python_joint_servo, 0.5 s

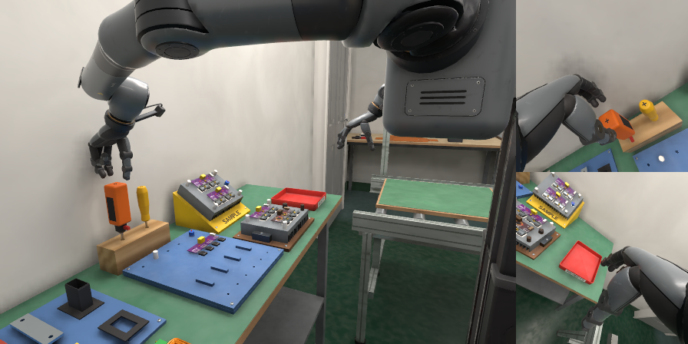R joints -52 42 38 139 62 -60 -1, 315 -480 230, 1 0 -100, 100 0 1, 96, tips 17 -13 122, 29 106 123, 6 107 125, -18 107 121. L joints 76 52 -81 58 -104 46 -145, 744 224 238, 1 0 -100, -100 -9 -1, 57, tips 17 -10 124, 27 -83 125, 6 -83 125, -13 -40 67. Torso joints 808. Base. Camera 38 665 414, 51 -82 -24, -85 -52 -2
right.servo_j([-0.901, 0.741, 0.658, 2.418, 1.078, -1.044, -0.011])
right.gripper.move(0.096)
right.move_thumb(0.017, -0.013, 0.122)
right.move_index(0.029, 0.106, 0.123)
right.move_middle(0.006, 0.107, 0.125)
right.move_ring(-0.018, 0.107, 0.121)
left.servo_j([1.332, 0.916, -1.422, 1.013, -1.823, 0.796, -2.522])
left.gripper.move(0.057)
left.move_thumb(0.017, -0.010, 0.124)
left.move_index(0.027, -0.083, 0.125)
left.move_middle(0.006, -0.083, 0.125)
left.move_ring(-0.013, -0.040, 0.067)
torso.move(0.808)
base.move(0.000, 0.000, 0.000)

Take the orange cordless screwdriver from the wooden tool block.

right.servo_j([-0.900, 0.742, 0.658, 2.418, 1.078, -1.044, -0.010])
left.servo_j([1.325, 0.909, -1.430, 1.009, -1.840, 0.787, -2.492])
left.move_middle(0.006, -0.084, 0.125)
left.move_ring(-0.013, -0.039, 0.067)
